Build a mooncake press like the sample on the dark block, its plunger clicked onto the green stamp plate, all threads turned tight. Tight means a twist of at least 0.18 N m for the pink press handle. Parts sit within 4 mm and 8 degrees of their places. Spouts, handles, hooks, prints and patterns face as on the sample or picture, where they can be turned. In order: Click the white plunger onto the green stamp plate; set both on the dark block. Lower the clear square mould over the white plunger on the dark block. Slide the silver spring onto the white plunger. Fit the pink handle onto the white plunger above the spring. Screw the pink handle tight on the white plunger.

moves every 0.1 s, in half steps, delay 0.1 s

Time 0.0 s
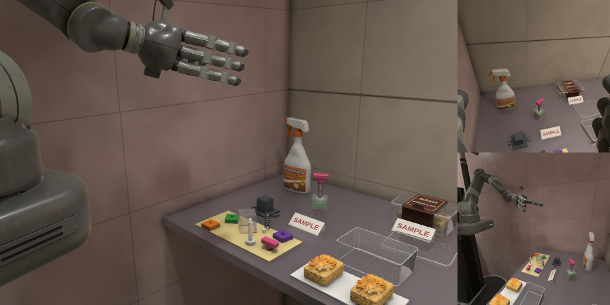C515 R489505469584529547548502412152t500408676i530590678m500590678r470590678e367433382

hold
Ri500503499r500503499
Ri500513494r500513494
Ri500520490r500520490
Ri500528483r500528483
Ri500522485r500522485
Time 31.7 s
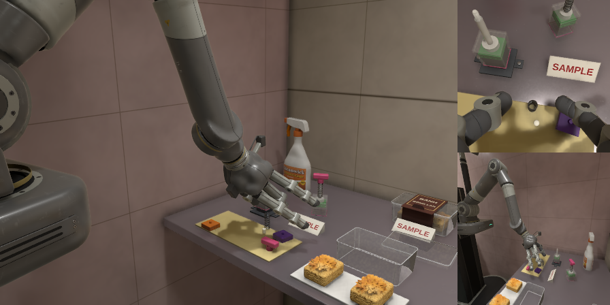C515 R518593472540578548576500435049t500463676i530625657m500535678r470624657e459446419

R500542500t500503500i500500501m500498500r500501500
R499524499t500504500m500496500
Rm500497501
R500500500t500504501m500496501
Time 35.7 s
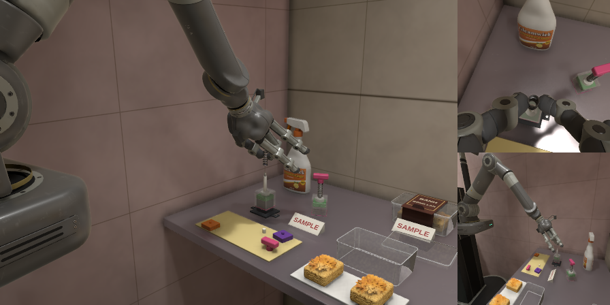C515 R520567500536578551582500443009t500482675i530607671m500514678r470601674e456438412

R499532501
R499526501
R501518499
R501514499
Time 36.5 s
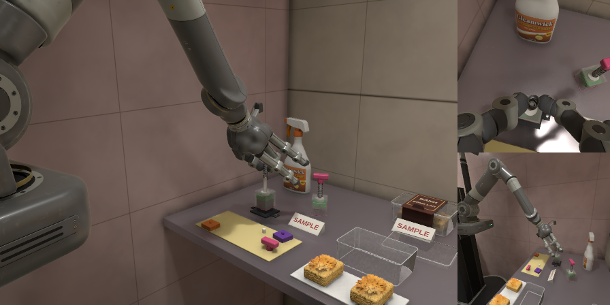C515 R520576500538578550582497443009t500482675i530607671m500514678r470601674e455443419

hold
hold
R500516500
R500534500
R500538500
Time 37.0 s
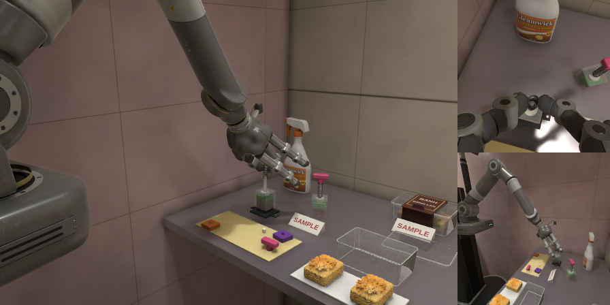C515 R520577500538578550582497443009t500482675i530607671m500514678r470601674e455444420

R500532500
R499522499
R499516499
R500508500
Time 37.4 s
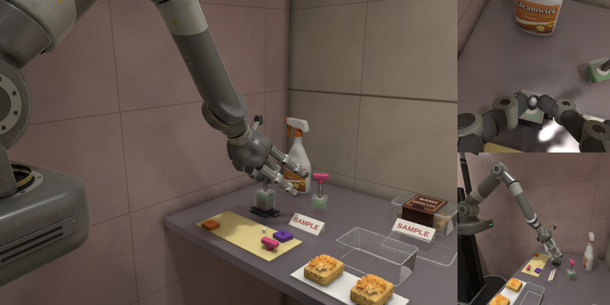C515 R520584500538578550582497443009t500482675i530607671m500514678r470601674e456449423

hold
hold
Rt500506498i500501499m500490496
Rt500502499i500501500m500496499
Rt500499500m500501500
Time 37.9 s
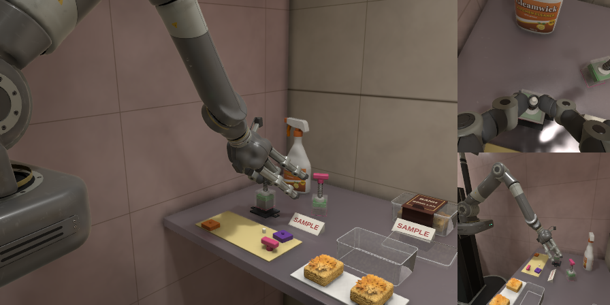C515 R520585500538578551582497443009t500482675i530606672m500515678r470601674e456450424

Rt500498500i500501499m500502500
Rt500497500m500503500
Rt500496500i500498501m500504500
Rt500493500i500509494m500507500r500512493
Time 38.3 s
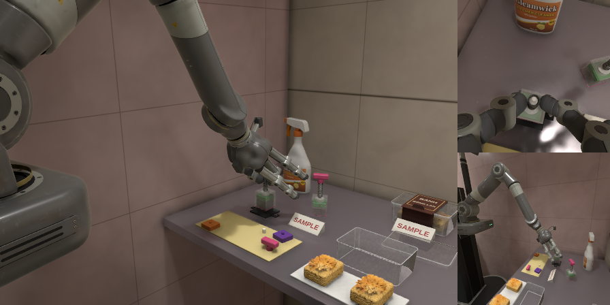C515 R520585500538578550582497443015t500479676i530606671m500517678r470601674e456450424

Rt500495500i500514490r500514491
Rr500512492
Ri500507494r500509493
Ri500505496r500510492
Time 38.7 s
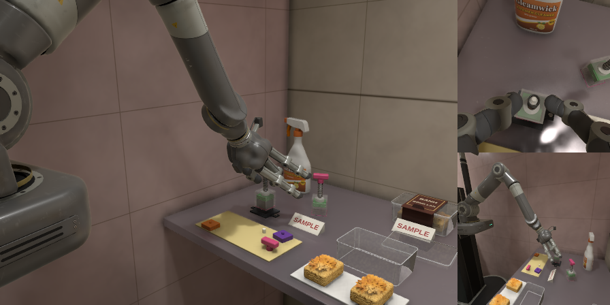C515 R520585500538578550582497443026t500474676i530617664m500524678r470614666e456450424

Ri500505496r500509492
hold
Ri500505495r500503497
Rr500502498
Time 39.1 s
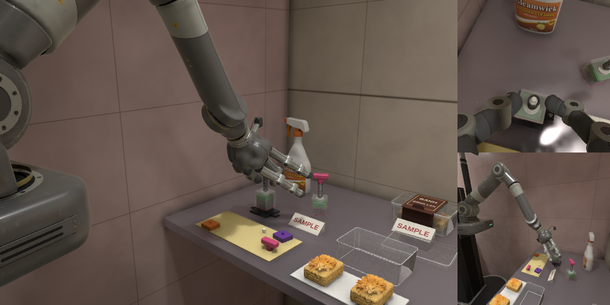C515 R520585500538578550582497443026t500474676i530621660m500524678r470622659e456450424

R500496500t500495500m500504500
R499478499496500502500t500487500m500513500
R500460494493502505500t500483500m500516500
R500458470488504511500t500487500m500513500
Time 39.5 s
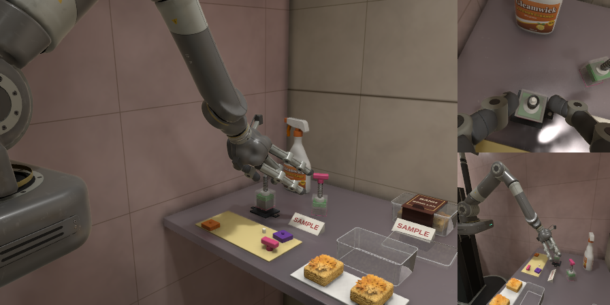C515 R520582500537579549582497443041t500467676i530624657m500531678r470624657e456448423

R499474441480506517500
R501498421476508518500
R501522412474508520500e544490456
R497534409473508521500e550500462
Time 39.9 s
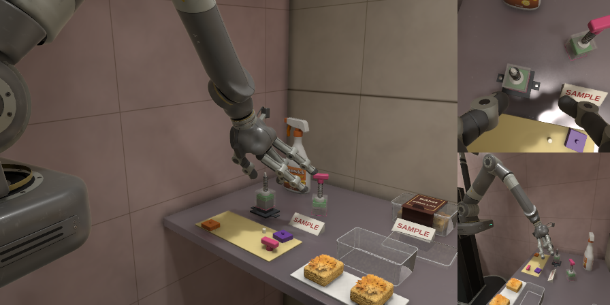C515 R519579486530589535579497439060t500457676i530625657m500541678r470624657e460441412

R502534408473508521500
R500534406473508521500
R499536408473508521500
R499534411474508520500
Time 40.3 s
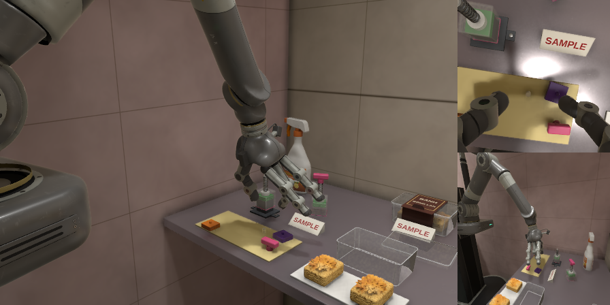C515 R519586465517597515576497435060t500457676i530625657m500541678r470624657e470442405

R501532418476508518500
R500526433480506514500
R500518455485504511500
R500510476
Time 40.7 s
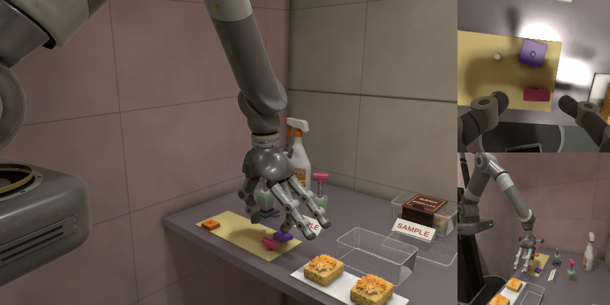C515 R519593449505600499573495432060t500457676i530625657m500541678r470624657e476445403

hold
hold
hold
R500518500t500502500i500499501m500497500r500500501
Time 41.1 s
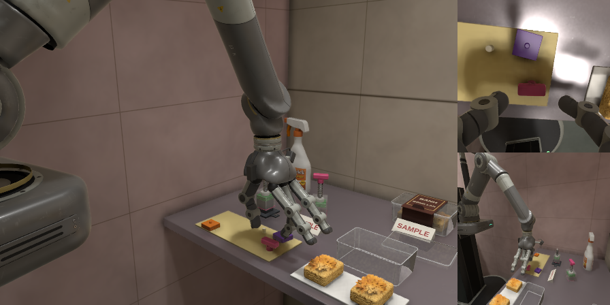C515 R519593447504600497573495431060t500457676i530625657m500541678r470624657e477446403

R500538500t500505499i500496503m500492498r500497503
R500544500t500502500i500500501m500496500r500500501e518528513
R499536501i500501499m500501500e516524509
R499520499t500499501r500501499
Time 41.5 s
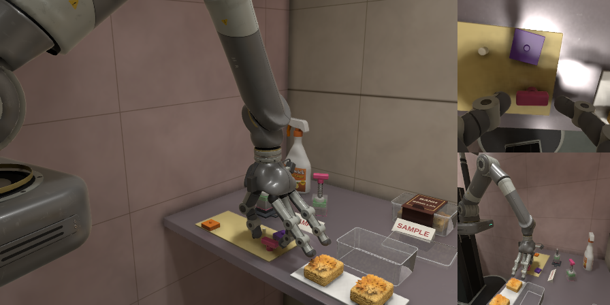C515 R519601447504600496572495431053t500460675i530623658m500536677r470624658e479450406

Rr500502498
R500502500r500501499
Rr500501499
Rt500505500m500496501r500499500
hold
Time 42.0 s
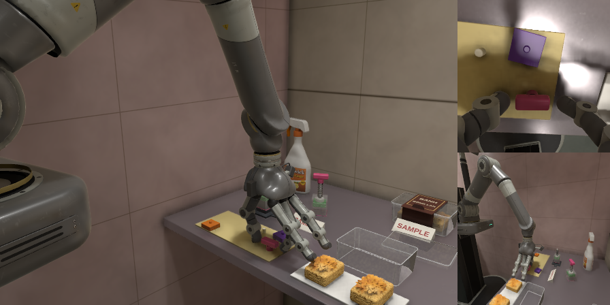C515 R519602447504600496572494431056t500459676i530624657m500539678r470625657e480452407

Rt500506500m500495500r500500499
Rt500506500m500494500
Rt500506500m500494500
Rt500506500m500494500
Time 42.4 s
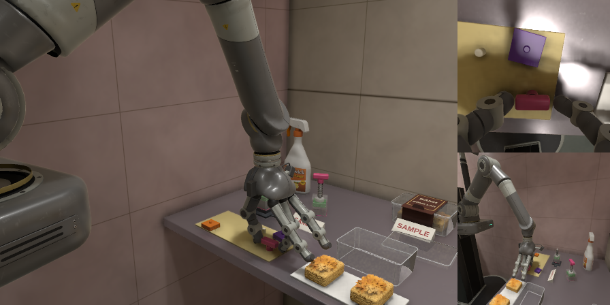C515 R519602447504600496572494431047t500464676i530624657m500534678r470621660e480452407

Rt500506500m500494500
Rt500503499m500495499
Rt500508497i500497503m500486495r500501499
Rt500514495i500494505m500477492r500497502
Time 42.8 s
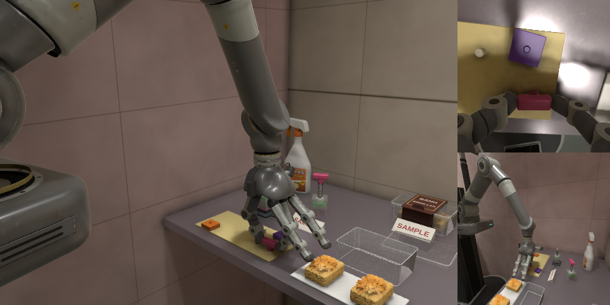C515 R519602447504600496572495431038t500469676i530624657m500530679r470620661e480452407

R500498500t500516495i500493506m500476491r500494505
R499478501t500516495i500492506m500476492r500493505
R499458507500496500500i500492506r500495504
R501450523500484500500t500514496i500492506m500480494r500496502
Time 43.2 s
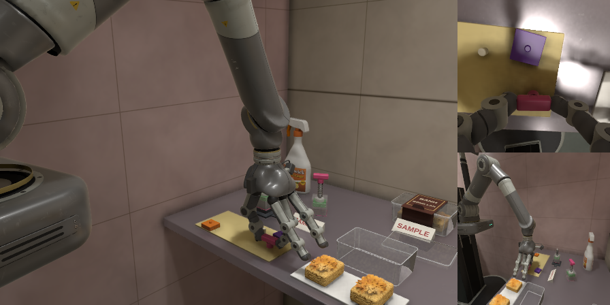C515 R519599447504600496573495432036t500469676i530616664m500528678r470611668e480450406

R501454541500472500500t500509498i500492505m500487497r500499501
R503462551499468501500t500508498i500492505m500488497
R503466554499466501500t500510498i500492505m500485496
R502470555500466500500t500511497i500492505m500482495
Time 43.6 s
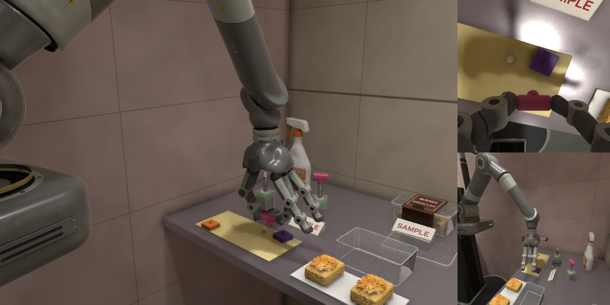C515 R519590456504600497585495448036t500469676i530607670m500529678r470606672e477447405

R502470555500466500500t500513496i500492504m500480493
R500470554500466500500t500514495i500493504m500478492
R503470554500466500500t500516495i500494503m500476491
R503470554501466501500
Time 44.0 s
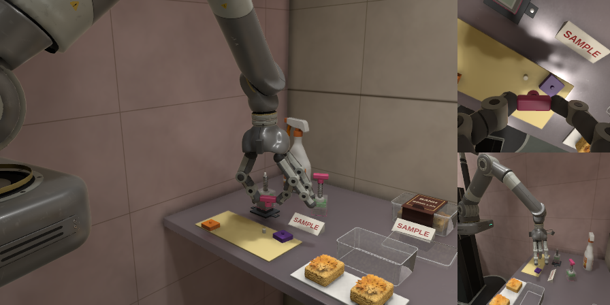C515 R519583468505600498596495472036t500470676i530598675m500528678r470607671e477448406

R503470554501466501500
R502472552500466500500
R500472554500466500500e508516509
R502470555501466499500
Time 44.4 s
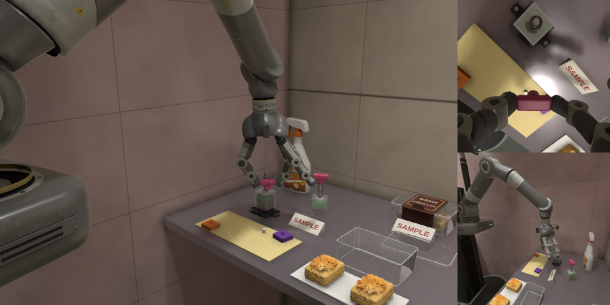C515 R520577480505600499600495499035t500470676i530595676m500528678r470607671e477451409

R504470552501466499500
R502470552500466500500
R500470554500466500500
R502472552500466500500
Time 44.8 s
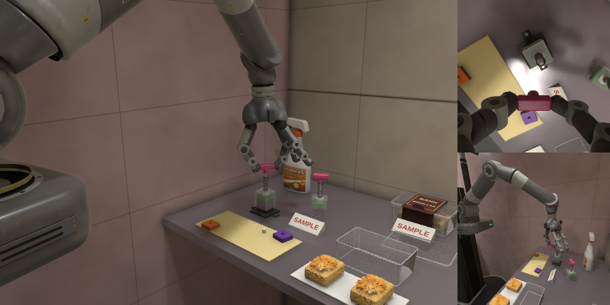C515 R520570492505600501597495525035t500470676i530595676m500528678r470607671e478455412

R503476548500470500500
R502496534501480501500
R501514520500484500500
R502516507501466499500
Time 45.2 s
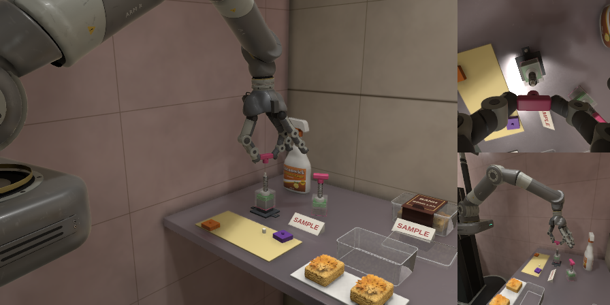C515 R521567501504600502590495544035t500470676i530595676m500528678r470607671e479460416

R500504503501444499500t500511497i500499500m500483495r500501499
R500500497500424500500t500512497m500480494
R500500497500410500500t500515495m500477492e529510480
R500500500500404500500t500516495m500476491
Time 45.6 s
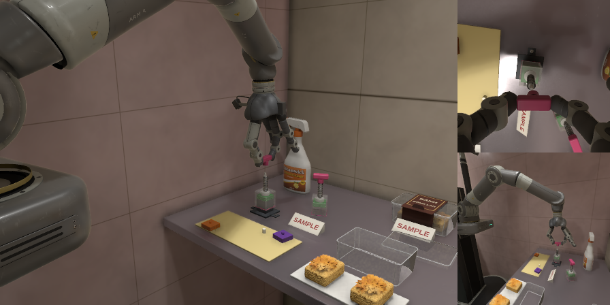C515 R521569501504600504560495580036t500469676i530594677m500528678r470604673e481462415

R503498500500404500500i500501500e530518481
R500498500500406500500
R501502499500408500500
R501500501500408500500
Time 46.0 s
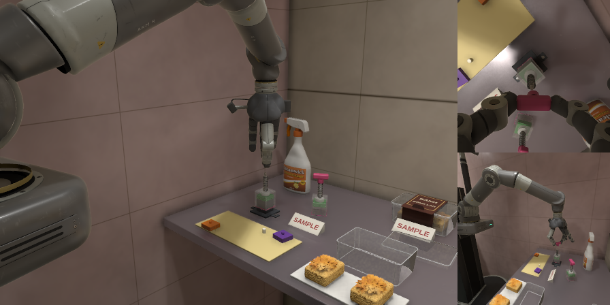C515 R521568501500600505491495599035t500470676i530595676m500528678r470603674e487465411

R500500500499408501500
R500500500500410500500
R500500500500410500500
R500500500500410500500
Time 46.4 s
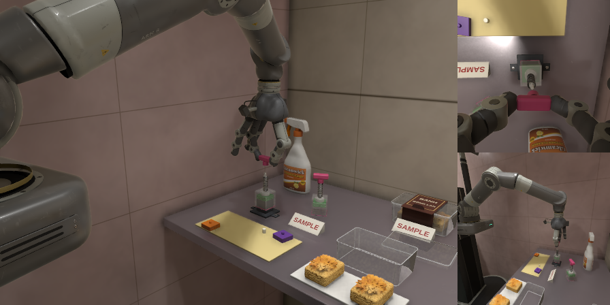C515 R521568501496600504429495570035t500470676i530595676m500528678r470603674e490469411

R501500501500410500500e510522504
R501500501500410500500
R500500500500410500500e507522504
R499500501500406500500e518534498
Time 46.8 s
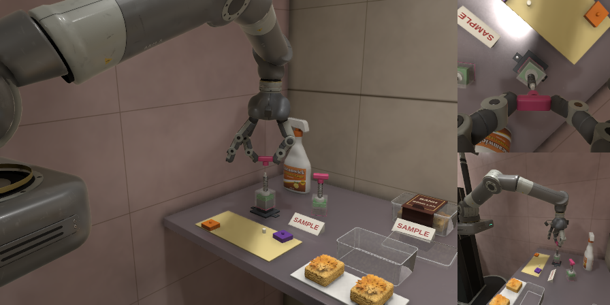C515 R521568501495600501401495508035t500470676i530595677m500528678r470603674e492473411

R500500500500412500500e521536495
R501500501500424500500
R500500500500446500500
R499500501500474500500
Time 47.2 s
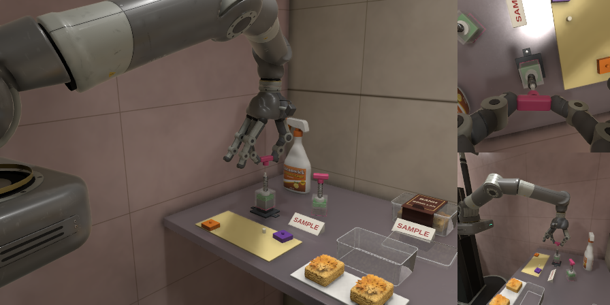C515 R521568502495600497414494449035t500470676i530595677m500528678r470603674e495479411

hold
Rt500514496i500499500m500479493
Rt500509498m500486496
R499506499t500507498m500489497e505506497
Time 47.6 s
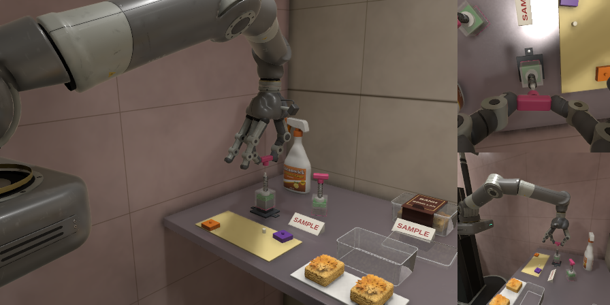C515 R521568502495600497418494443036t500470676i530594677m500528678r470603674e495479412

R500522497e508514497
R503530497e506516500
R501526499e504514501
R500518500
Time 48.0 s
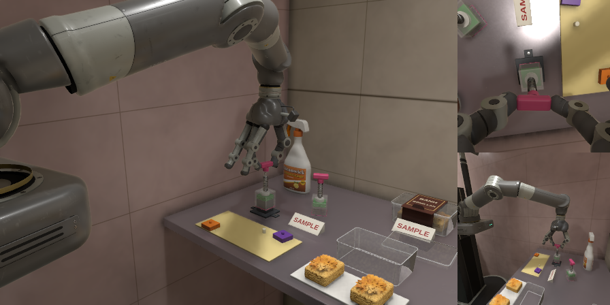C515 R521573501495600497418494444036t500469676i530594677m500529678r470603674e496481411

R500514500
R500510500
R500504500
Rt500508498i500501500m500487497
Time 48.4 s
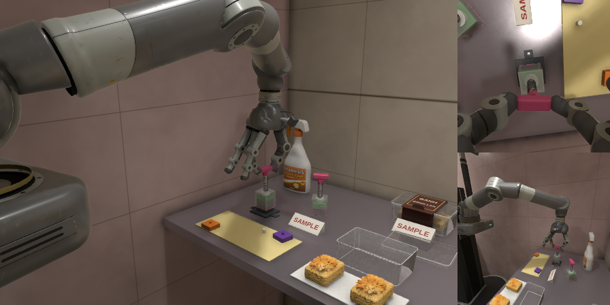C515 R521576501495600497418494444036t500469676i530594677m500529678r470603674e496483412

Rt500507498m500489497
Rt500508498m500487497
R500502500500512500500t500511497m500484495
R500502500500536500500t500509498m500486496
R501502499500562500500t500511497m500484495
